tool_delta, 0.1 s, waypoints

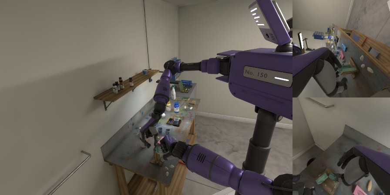R -30 880 1004, 19 92 -35, -93 29 24, 37, tips 26 52 218, 42 115 219, 11 115 220, -17 70 116, -37 69 104. L 48 872 861, -60 75 28, -42 0 -91, 34, tips 27 -40 206, 27 -124 208, 11 -76 130, -17 -70 116, -38 -68 104. Camera 1015, -4 40 92, 100 9 0

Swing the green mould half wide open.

R501484496486499509501t500499500i500500500m500500500r500500500l501500500 L504542461498504496501t500501500i499500500m500501500r500500498l501500500
